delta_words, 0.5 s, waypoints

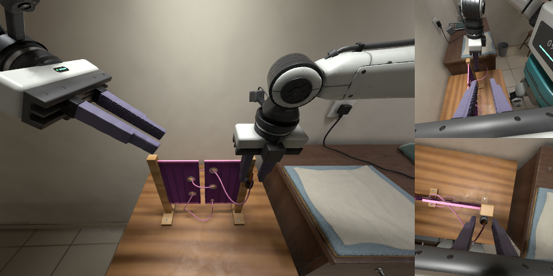R 121 304 248, 0 99 15, 100 0 1, 40. L -98 149 208, 77 64 0, 1 0 -100, 32. Base. Head 0 35. Camera 1376, 0 58 82, 100 0 0

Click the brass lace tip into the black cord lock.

R right 4 up 30 near 5 tipaway 0 L right 0 tipaway 0 B500500500
